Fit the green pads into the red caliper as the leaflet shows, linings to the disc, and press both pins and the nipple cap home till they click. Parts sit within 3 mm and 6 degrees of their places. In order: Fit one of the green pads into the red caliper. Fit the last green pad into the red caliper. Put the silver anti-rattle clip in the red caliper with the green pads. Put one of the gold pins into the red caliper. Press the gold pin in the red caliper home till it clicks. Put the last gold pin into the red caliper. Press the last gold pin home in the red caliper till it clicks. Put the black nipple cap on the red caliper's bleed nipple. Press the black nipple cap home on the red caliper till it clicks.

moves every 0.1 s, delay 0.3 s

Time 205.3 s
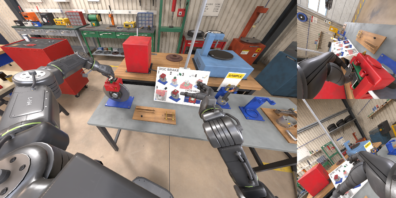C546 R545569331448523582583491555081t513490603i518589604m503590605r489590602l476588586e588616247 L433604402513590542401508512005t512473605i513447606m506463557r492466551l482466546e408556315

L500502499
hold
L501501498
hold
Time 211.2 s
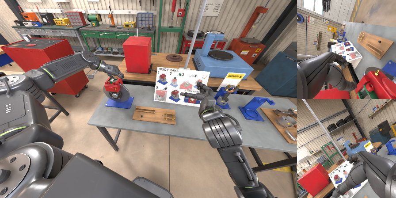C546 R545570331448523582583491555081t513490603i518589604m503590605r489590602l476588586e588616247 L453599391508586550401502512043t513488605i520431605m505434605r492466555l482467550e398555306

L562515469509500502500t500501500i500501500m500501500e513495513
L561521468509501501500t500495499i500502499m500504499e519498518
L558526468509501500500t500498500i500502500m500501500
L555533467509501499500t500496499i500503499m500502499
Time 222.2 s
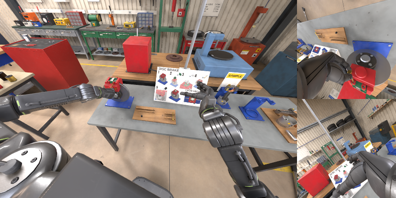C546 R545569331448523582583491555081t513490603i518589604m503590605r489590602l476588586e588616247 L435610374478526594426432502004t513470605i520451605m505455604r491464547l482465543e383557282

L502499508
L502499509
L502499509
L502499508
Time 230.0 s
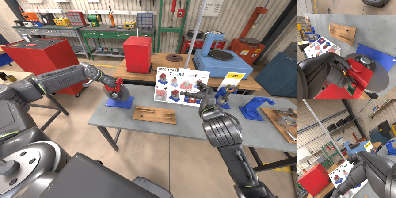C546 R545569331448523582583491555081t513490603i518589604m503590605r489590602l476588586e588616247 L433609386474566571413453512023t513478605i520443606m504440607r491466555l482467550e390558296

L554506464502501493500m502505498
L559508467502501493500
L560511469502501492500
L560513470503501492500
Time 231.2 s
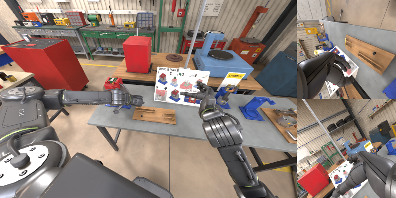C546 R545569331448523582583491555081t513490603i518589604m503590605r489590602l476588586e588616247 L486624358491563577404473511022t513478605i520443606m506443605r491466555l482467550e401568308

L556533484503501492500
L556533485503501492500
L556533485503501492500e546542504
L556533485503501492500e547541500
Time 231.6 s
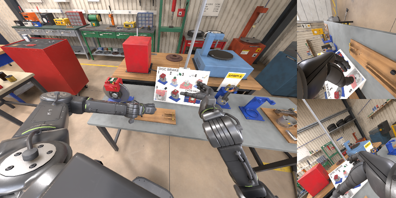C546 R545569331448523582583491555081t513490603i518589604m503590605r489590602l476588586e588616247 L506636354498561579402482511022t513478605i520443606m506443605r491466555l482467550e414582314

L556534484503502492500
L555534484503502493500
L551532486503501493500
L546528487503501494500
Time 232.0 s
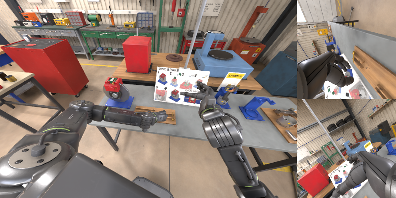C546 R544569331448523582583491555081t513490603i518589604m503590605r489590602l476588586e588616247 L526647349504558581401491512022t513478605i520443606m506443605r491466555l482467550e430596315

L534521490503500495500
L523514493502501497500
L511508497
hold
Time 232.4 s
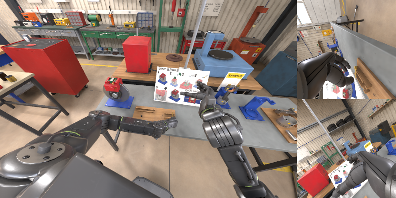C546 R544569331448523582583491555081t513490603i518589604m503590605r489590602l476588586e588616247 L542657345510555583401498513022t513478605i520443606m506443605r491466555l482467550e444608310

L500501500
hold
hold
L500502504
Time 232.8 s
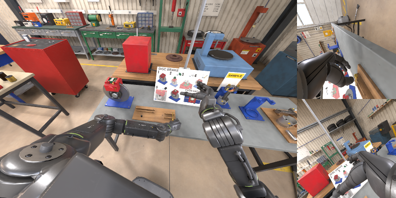C546 R544569331448523582583491555081t513490603i518589604m503590605r489590602l476588586e588616247 L545659344511554583401499513022t513478605i520443606m506443605r491466555l482467550e447610309

L501505510500500499500
L502509515
L502511518e509499502
L502510516
L501508513
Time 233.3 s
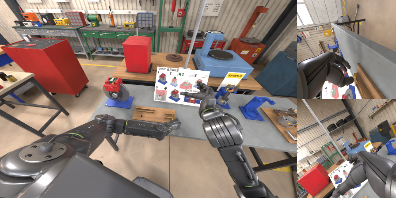C546 R544569331448523582583491555081t513490603i518589604m503590605r489590602l476588586e588616247 L545661347511554583401500513022t513478605i520443606m506443605r491466555l482467550e448610309

hold
hold
hold
Lt500497500i500504500m500503500
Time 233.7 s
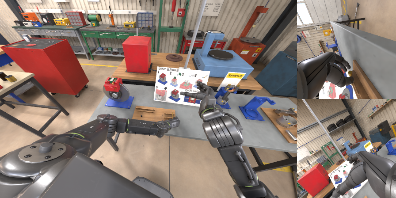C546 R544569331448523582583491555081t513490603i518589604m503590605r489590602l476588586e588616247 L546664352511554583401500513022t513478605i520443606m506443605r491466555l482467550e450610309

Lt500495500i500507500m500505500
Lt500495500m500505500
L500499500t500495500i500507500m500506500
Lt500495500i500507500m500506500
Lt500495500i500507500m500506500
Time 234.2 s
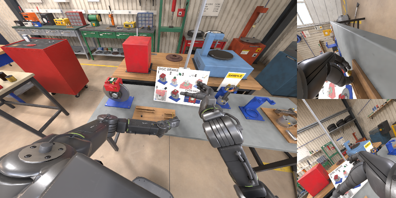C546 R544569331448523582583491555081t513490603i518589604m503590605r489590602l476588586e588616247 L546664352511554583401500513015t513475605i520448606m506447605r491466555l482467550e450610309

Lt500500499i499502499m500506500
Lt500498499i499503498
Lt501492497i498507497m500502498
Lt502485496i499507498m499502498r500500498l501500498
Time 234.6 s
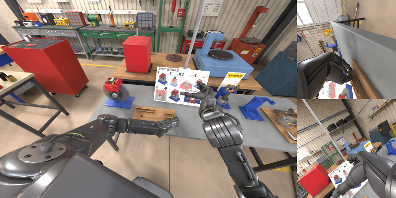C546 R544569331448523582583491555081t513490603i518589604m503590605r489590602l476588586e588616247 L546664352511554583401500513006t512472605i521453607m506453606r491466555l482467550e450610309

Lt502482494i498507497m499503497
Lt502486496i499505498m500502499r500500497
Lt503489497i498507497l501500498
Lr500500498
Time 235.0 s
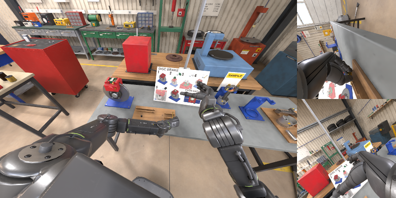C546 R544569331448523582583491555081t513490603i518589604m503590605r489590602l476588586e587616247 L546664352511554583401500513005t511472605i521455606m505455605r491466555l482467549e450610309

Li497508497r500500498l500500498
hold
Lr500500498l500500498
L499497499
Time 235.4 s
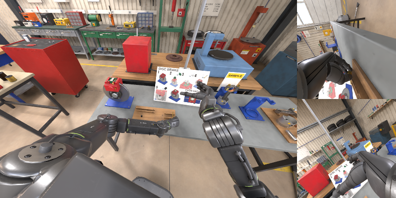C546 R544569331448523582583491555081t513490603i518589604m503590605r489590602l476588586e588616247 L546664353511554583401500513004t512471605i522454606m506454605r492466552l483467547e450610309

L499493499t503489497i498509497r500500498l500499498
L499485499r500499498
L500477499t503488497m499503499
L500473499m499504498l500499499
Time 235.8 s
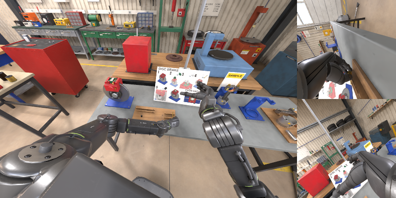C546 R544569331448523582583491555081t513490603i518589604m503590605r489590602l476588586e588616247 L546663352511554583401500513004t512471605i521454606m506454605r492467550l482467545e450609310

L500475499r500499499
L500481500t503488496i496510496
L500489500m500501499
Li496511496r500499499
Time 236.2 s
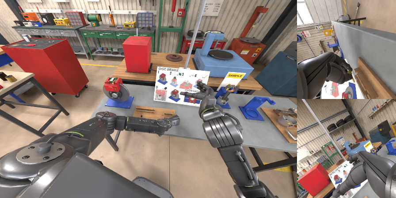C546 R544569331448523582583491555081t513490603i518589604m503590605r489590602l476588586e588616247 L546656352511554583401500513002t512470605i522454607m505456604r492466548l482466543e448606313

hold
L499499499t503488496i497511496m500501500
Li497512496
hold
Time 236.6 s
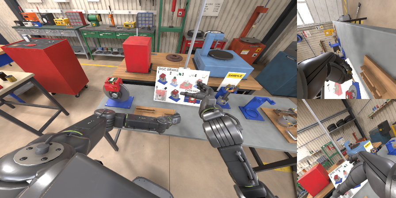C546 R544569331448523582583491555081t513490603i518589604m503590605r489590602l476588586e588616247 L546653353511554583401500513002t512469605i521453607m505456604r492465547l482465543e448605314

L495496499501500501500i497512495
L488492499501500503500
L476485499503500507500
L465478499504500510500
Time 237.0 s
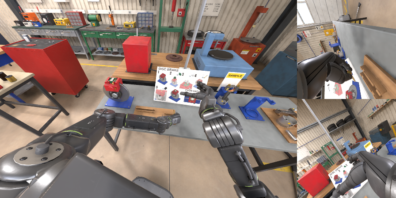C546 R544569331448523582583491555081t513490603i518589604m503590605r489590602l476588586e588616247 L546653352511554583401500513002t512469605i521453607m505456604r492464547l482465543e447604314

L454471500505500512500e465468514
L446468501506501514500
L440467502506501515500
L437469503506501515500t505488496
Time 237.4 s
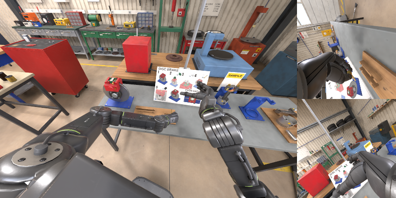C546 R544569331448523582583491555081t513490603i518589604m503590605r489590602l476588586e588616247 L537647352507552585401492513002t511469605i522454606m505456604r492464547l482465543e438598317

L436471505506500514500
L435474506505500513500
L434477508505500511500
L434479510504500510500
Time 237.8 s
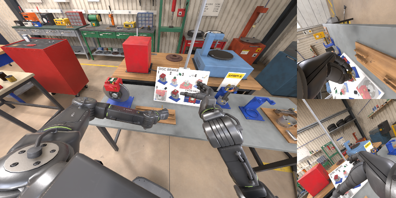C546 R544569331448523582583491555081t513490603i518589604m503590605r489590602l476588586e588616247 L517637353500547588404474514002t511469605i522454606m505456604r492464547l482465543e422586318

L433481511504500510500
L433481511504500510500
L433482511504500510500
L433482511504500509500
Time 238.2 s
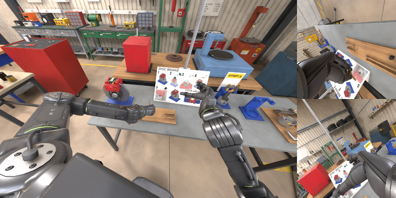C546 R545569331448523582583491555081t513490603i518589604m503590605r489590602l476588586e588616247 L495629356495542591409462513002t512469605i522454606m505456604r492464547l482465543e405574310

L433482510504500509500
L433481511504500509500
L433481511504500509500
L434482511504500509500
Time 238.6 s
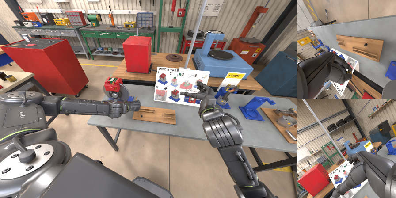C546 R545569331448523582583491555081t513490603i518589604m503590605r489590602l476588586e588616247 L472623360491537592413451511002t512469605i522454606m505456604r492464547l482465543e391564297

L434482510504500509500t505487495i496512495m500501500
L435482511504500509500e485483463
L439483512504500509500
L447484514504500508500
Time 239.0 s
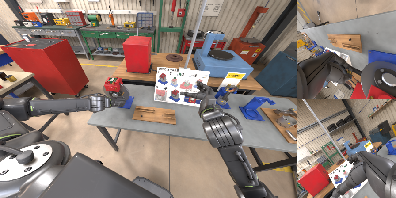C546 R545569331448523582583491555081t513490603i518589604m503590605r489590602l476588586e588616247 L449617364488532594419442509002t512469605i522454606m505456604r492464547l482465543e383556282

L464489516
L481493516
L494496512
hold
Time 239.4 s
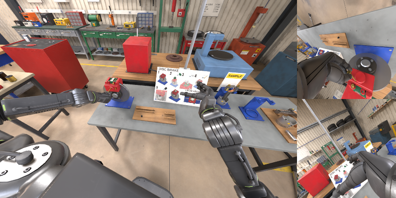C546 R545570331448523582583491555081t513490603i518589604m503590605r489590602l476588586e588616247 L428611368486527595425434507002t512469604i522453606m505455605r492464547l482465543e380551274

hold
hold
L500499498
Lt506488496i496513495
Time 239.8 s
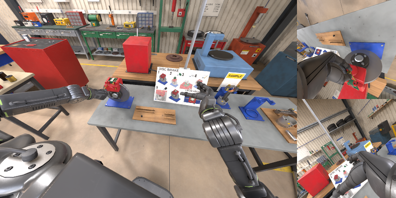C546 R545570331448523582583491555081t513490603i518589604m503590605r489590602l476588586e588616247 L425610372485526595426433507002t512469604i522453606m505455605r492464547l482465543e381551275

L500499499502501500500
L500500500504502500500
L500500500506504500500
L500500500507504499500
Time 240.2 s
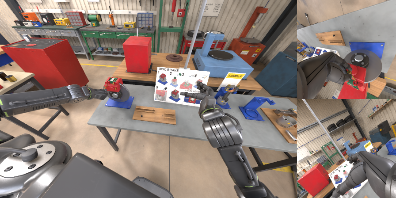C546 R545570331448523582583491555081t513490603i518589604m503590605r489590602l476588586e588616247 L425610372485526595426433507002t512469604i522453606m505455605r492464547l482465543e381551275

L500499500506504499500
hold
hold
hold
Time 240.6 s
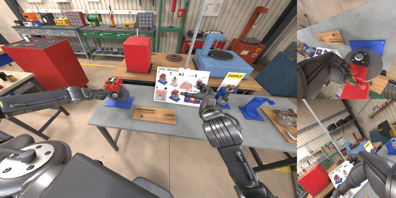C546 R545570331448523582583491555081t513490603i518589604m503590605r489590602l476588586e588616247 L425610373489519597426433505002t512469604i522453606m505456605r492464547l482465543e380552274

hold
hold
L501499498
L502499497
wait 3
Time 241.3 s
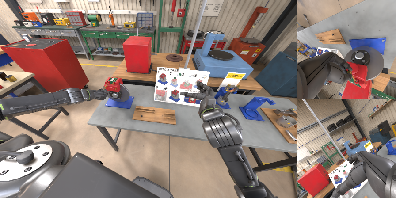C546 R545570331448523582583491555081t513490603i518589604m503590605r489590602l476588586e588616247 L425610373491518598426433505002t512469604i522453606m505456605r492464547l482465543e380552274

L501498501499500500500
L501498504
L502499506498499500500
L502499507
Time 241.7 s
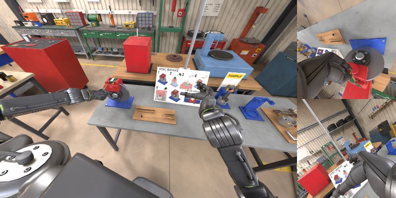C546 R545570331448523582583491555081t513490603i518589604m503590605r489590602l476588586e588616247 L425610373491518598426433505002t512469604i522453606m505456605r492464547l482465543e380552274

L502499508
L502498508
L502499508
L502499509
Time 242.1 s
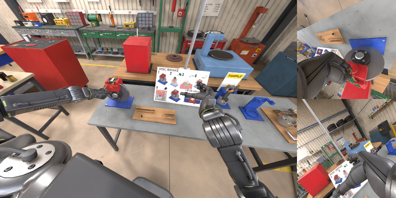C546 R545570331448523582583491555081t513490603i518589604m503590605r489590602l476588586e588616247 L426610375490520598426433506002t512469604i522453606m505456605r492464547l482465543e381552277

L502499510
L503499510
L502498509
L502499507
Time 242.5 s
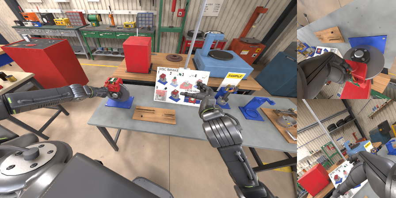C546 R545570331448523582583491555081t513490603i518589604m503590605r489590602l476588586e588616247 L426610379490520598426433506002t512469604i522453606m505456605r492464547l482465543e382553280

hold
L501499501
hold
hold
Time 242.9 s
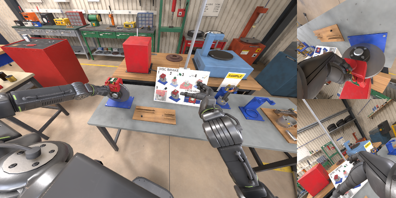C546 R545570331448523582583491555081t513490603i518589604m503590605r489590602l476588586e588616247 L427610382490520598426433506002t513469604i522453606m505456605r492464547l482465543e383554282

hold
Lt502494498i497507498
Lt499500500i500501500m500499500
Lt500501500i500499500
Lt500502500i500499499m500498500
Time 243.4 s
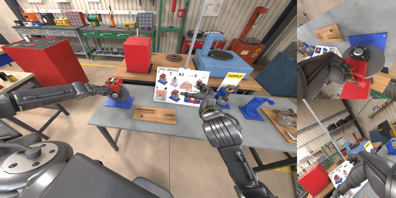C546 R545570331448523582583491555081t513490603i518589604m503590605r489590602l476588586e588616247 L427610382490520597426433506002t513469604i522453607m505456605r492464547l482465543e383554282

Lt501502500i500497500m500497501
Lt501503500i500497500m500496501
Lt500508500i499489499m500489500r500500502l500500502
Lt500506500i498493499m500491500r500501503l500501503
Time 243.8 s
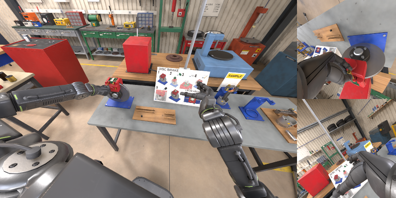C546 R545570331448523582583491555081t513490603i518589604m503590605r489590602l476588586e588616247 L427610382490520598426433506006t512471605i522451606m505454604r492464547l482465543e383554282

Lt500504500r500501506l501502505
Li499500500r500501505
L500499496l500500503
L500499490l500500501
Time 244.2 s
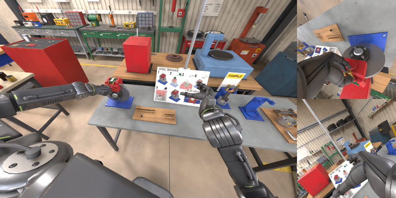C546 R545570331448523582583491555081t513490603i518589604m503590605r489590602l476588586e588616247 L427610382490520598426433506021t512478605i521443606m505445605r492465550l482466546e383554282

L498498487498499499500r500500502l500500502
L497498486494496498500
L496497490489493496500
L495496494484491495500
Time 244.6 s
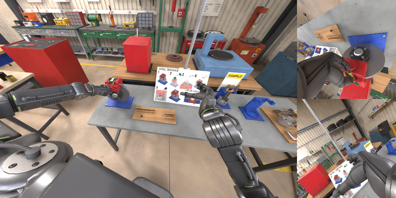C546 R545570331448523582583491555081t513490603i518589604m503590605r489590602l476588586e588616247 L426610380490520597426433506022t513478605i520443606m505444605r492466554l482467549e382553280

L496496496481490493500
L496496497479489492500
L496496497479489492500
L495495498480489493500
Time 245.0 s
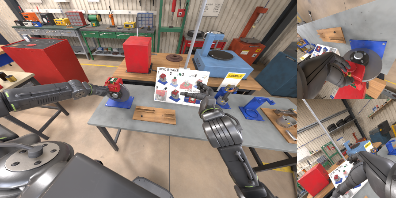C546 R545570331448523582583491555081t513490603i518589604m503590605r489590602l476588586e588616247 L424610378482536592421439509022t513478605i520443606m505444605r492466555l482467550e382551280

L496496498482490494500
L497497499486492495500
L498498499491495496500
L499498499495497498500
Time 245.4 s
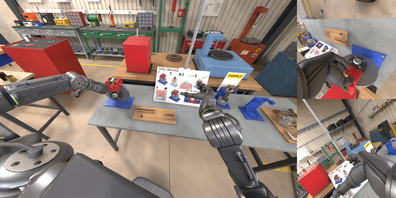C546 R545570331448523582583491555081t513490603i518589604m503590605r489590602l476588586e588616247 L422610377476558577415449512022t513478605i520444606m505444605r492466555l482467550e383553283

hold
hold
hold
L501499502
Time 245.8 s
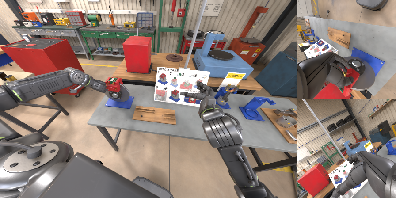C546 R545570331448523582583491555081t513490603i518589604m503590605r489590602l476588586e588616247 L421610377474566571413453512022t513478605i520444606m505444605r492466555l482467550e384554284

L502499505501500500500
L502499508
L502499509
L502498509
L502498511m500499501
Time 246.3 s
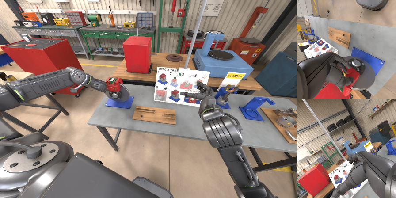C546 R545570331448523582583491555081t513490603i518589604m503590605r489590602l476588586e588616247 L422610378474566571413453512022t513478605i520444606m505444605r492466555l482467550e384554286

L503499511
L503499512m500498502
L503499514m500497502
L503499515
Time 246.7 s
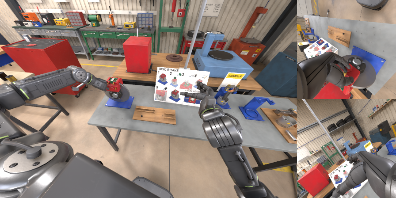C546 R545570331448523582583491555081t513490603i518589604m503590605r489590602l476588586e588616248 L422610382474566571413453512021t513478605i520443606m506446604r492466555l482467550e386556289

L503499514m499496503
L502499512
Lm499495503
Lm498495503
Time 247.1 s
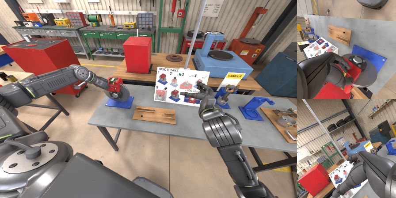C546 R545570331448523582583491555081t513490603i518589604m503590605r489590602l476588586e588616248 L423609385474566571413453512021t513478605i520444606m506446604r492466555l482467550e387558292

L501499504
hold
hold
Lm498495502
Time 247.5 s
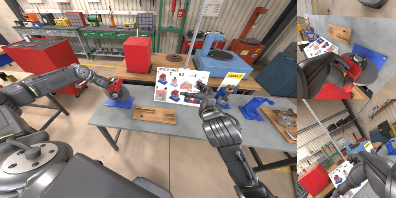C546 R545570331448523582583491555081t513490603i518589604m503590605r489590602l476588586e588616248 L423609387474566571413453512021t513478605i520444606m506445605r492466555l482467550e388559293

hold
L502499503
L502499505
L502499507
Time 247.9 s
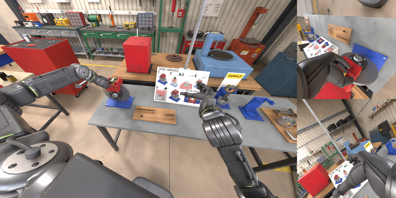C546 R545570331448523582583491555081t513490603i518589604m503590605r489590602l476588586e588616248 L423609387474566571413453512022t513478605i520444606m505444605r492466555l482467550e388559293

L502499509
L503499510
L503499511
L503499510m499495501
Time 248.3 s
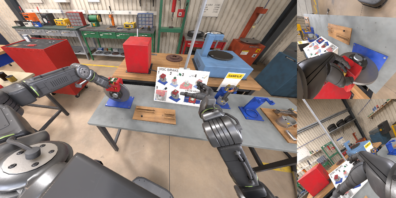C546 R545570331448523582583491555081t513490603i518589604m503590605r489590602l476588586e588616248 L423609388474566571413453512022t513478605i520444606m505444606r492466555l482467550e388559294

L503499509
L503498508
hold
L503499507
